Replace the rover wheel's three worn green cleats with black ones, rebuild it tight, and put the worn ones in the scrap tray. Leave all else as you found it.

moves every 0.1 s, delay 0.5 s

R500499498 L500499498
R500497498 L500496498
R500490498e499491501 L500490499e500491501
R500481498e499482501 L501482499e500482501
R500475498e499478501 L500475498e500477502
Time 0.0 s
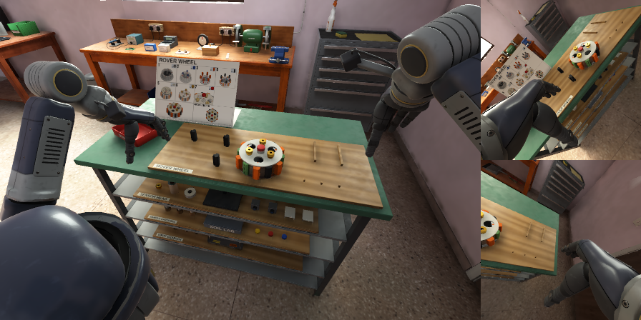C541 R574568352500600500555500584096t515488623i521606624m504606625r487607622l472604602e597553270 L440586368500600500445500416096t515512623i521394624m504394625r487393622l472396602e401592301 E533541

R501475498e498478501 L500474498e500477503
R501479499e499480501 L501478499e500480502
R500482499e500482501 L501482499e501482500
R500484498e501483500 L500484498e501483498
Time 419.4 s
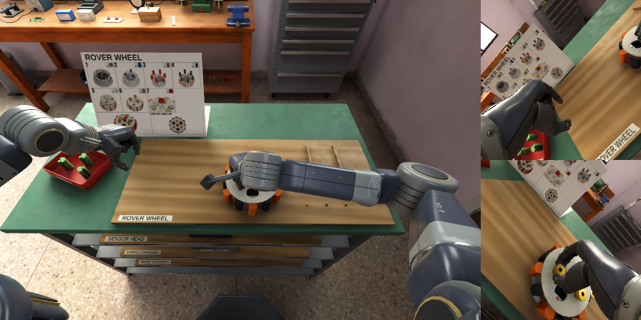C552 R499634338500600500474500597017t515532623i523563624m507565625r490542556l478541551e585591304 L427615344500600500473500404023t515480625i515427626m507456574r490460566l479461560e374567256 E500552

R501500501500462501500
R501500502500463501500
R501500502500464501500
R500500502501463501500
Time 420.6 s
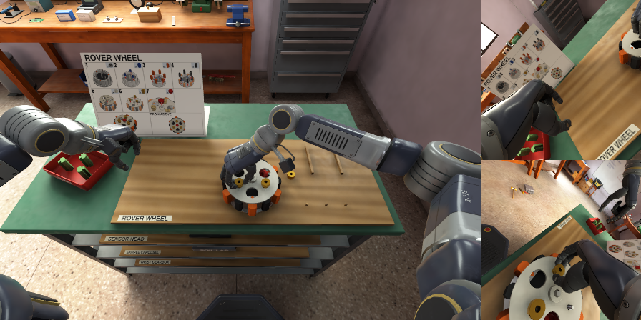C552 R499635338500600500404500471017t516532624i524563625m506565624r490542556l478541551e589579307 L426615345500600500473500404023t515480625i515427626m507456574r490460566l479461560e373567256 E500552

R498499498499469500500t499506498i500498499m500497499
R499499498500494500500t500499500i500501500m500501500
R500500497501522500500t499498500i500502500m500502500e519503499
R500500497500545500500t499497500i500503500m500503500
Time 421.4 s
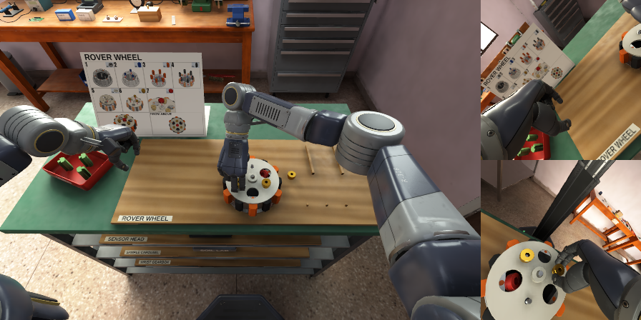C552 R499634338500600500481500402020t517530624i524565625m506566625r490542556l478541551e557572318 L427615344500600500473500404023t515480625i515427626m507456574r490460566l479461560e374567255 E500552

R500498498500548501500t500498500i500500501r500499502l500499501e534488484
R500499499500539501500i500501500m500501500r500500504
R500500499501534500500i500501500m500501500l500499501e513475497
R500500499500533500500i500501500r500500503l501498503e507481499
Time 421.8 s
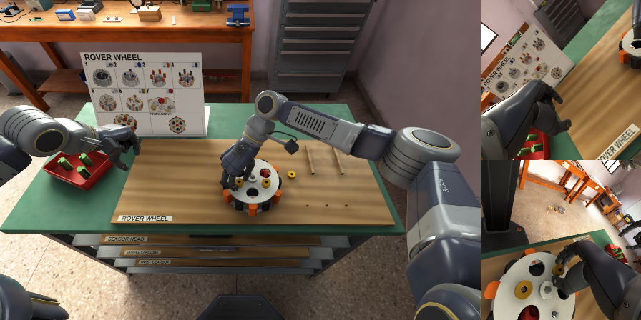C552 R499635338501600500415500448025t516528624i524567625m506568625r490542556l478541551e579576313 L427615344500600500473500404023t515480625i515427626m507456574r490460566l479461560e373567255 E500552

R500499498500532501500t500499500r500500503l501499505e504503496
R500500498500532501500i500501500e501529492
R500499499500533500500r500500502l500500503e496547489
R501499500500538500500r500500502l500500502e486552490
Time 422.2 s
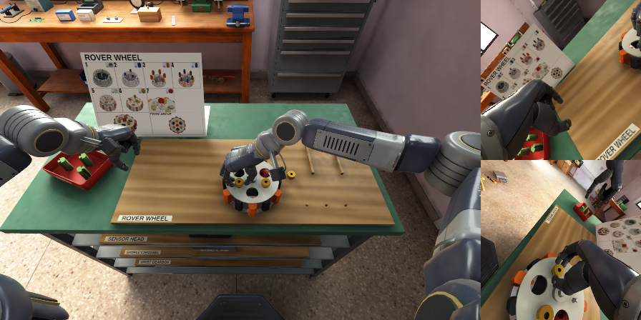C552 R499635338500600500401500513027t516526624i524567625m506568625r490542559l478541552e594572306 L426615344500600500473500404023t515480625i515427626m507456574r490460566l479461560e373567255 E500552

R501500500501544499500l500500502
R501500500501549499500
R500499500500554499500r500499501
R500500499500558499500t500503500i500496500m500496500r500498502e443518516
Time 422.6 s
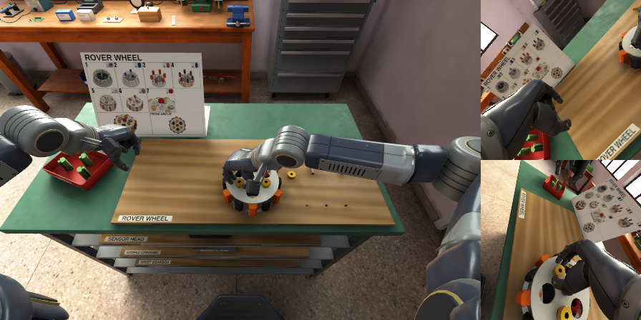C552 R499635338500600500419500558028t516525624i524568625m506569625r490542562l479539557e597573304 L427615344500600500473500404023t515480625i515427626m507456574r490460566l479461560e373567255 E500552

R501501499500559499500l501500501
R501500498500549499500i500496500m500496500
R501500497500527498500t500498500i500496500m500496500e471503504
Ri500496500m500501500
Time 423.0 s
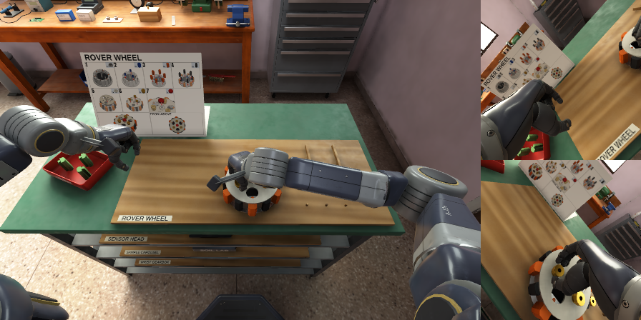C552 R499634339499600500474500597029t515525624i524569625m506569625r490542564l478539559e587591302 L427615344500600500473500404023t515480625i515427626m507456574r490460566l479461560e373567255 E500552

Rt500504500i499499500m500497499
Rt501510498i499498499m500496498r500500497l500500498
R501500498t501515496i499495498m499493497l500500497
Rt501511497i499495498m499494498r500500497
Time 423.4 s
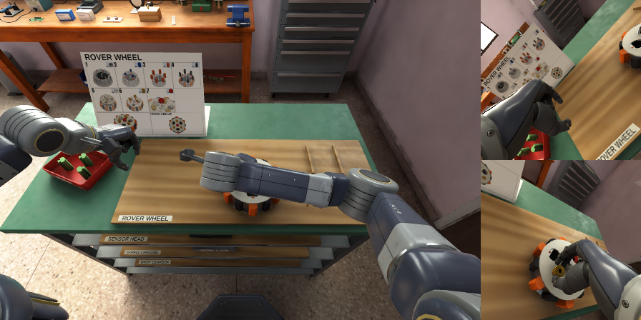C552 R499634338499600501548500588023t515527624i524565625m506566625r490540566l479539560e564599307 L427615344500600500473500404023t515480625i515427626m507456574r490460566l479461560e374567255 E500552

Rt501512497i499494498m500493498r500500497l501500497
Rr500500497
R502500499t501513497i499493498m500493498r500500497l501501498
R502500499r500500497l500500498
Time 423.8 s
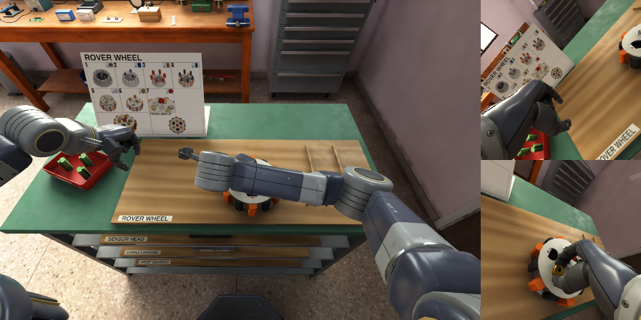C552 R499634338500600501550499586020t515528624i524564625m507564625r490540565l479539559e562598308 L427615344500600500473500404023t515480625i515427626m507456574r490460566l479461560e373567255 E500552

Rt501514496i499492498m499493497l500500498
R502500499t501517495i498491498m500492497r500501497l500500498
Rt501519494i498490497m500491496l500501498
R502500499500499501500t501520493m500490496
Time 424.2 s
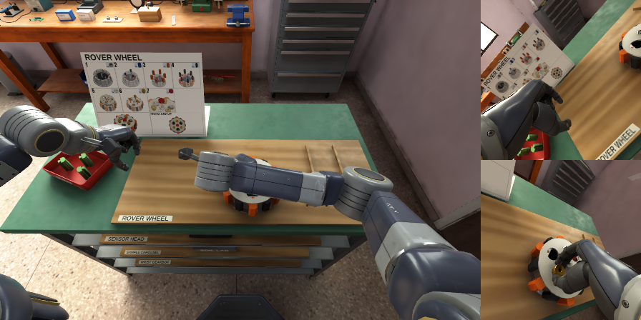C552 R499634338501600501550499587019t516529624i524563625m506563625r490540561l479539555e562598308 L427615344500600500473500404023t515480625i515427626m507456574r490460566l479461560e373567255 E500552

R502500499500480501500r499501499l500501499
R502500500500456500500l500501499e544491495
R502500500500445500500
R502500499500442500500m500491497r500502499e557481487
R501500499500445500500
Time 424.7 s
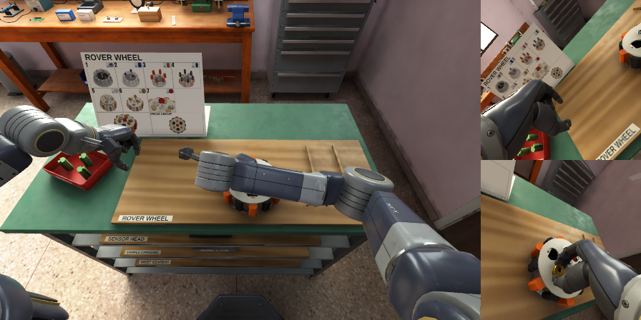C552 R499634338501600501550499587018t516529624i524563625m506563625r491541557l479540552e562598308 L427615344500600500473500404023t515480625i515427626m507456574r490460566l479461560e374567255 E500552

R501500499500449500500
R502500499500453501500e528473494
R502500499499458501500
R502500499499461501500
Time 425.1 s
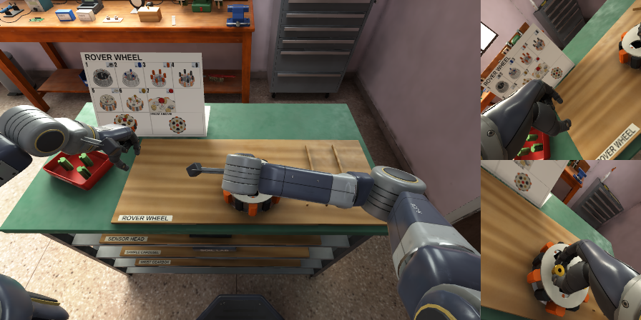C552 R499634339500600500499500600018t517529624i524562625m506562624r490541556l478541551e578595305 L427615344500600500473500404023t515480625i515427626m507456574r490460566l479461560e374567256 E500552

R501500500500462501500t499519494m499491496
R501500500500462501500
R501500500500462501500
R501500500500460500500
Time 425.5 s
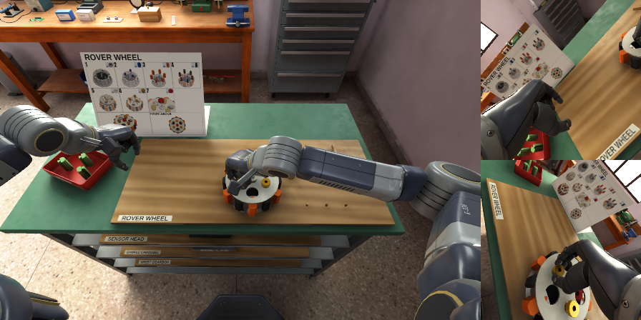C552 R499634338500600500423500564018t517530623i524563625m506563625r490543556l478541551e596581301 L427615344500600500473500404023t515480625i515427626m507456574r490460566l479461560e373567255 E500552

R501500500500454500500
R501500500500447500500t498518494m501491496e458495524
R501500500500443500500
R501500500500441500500e442486524
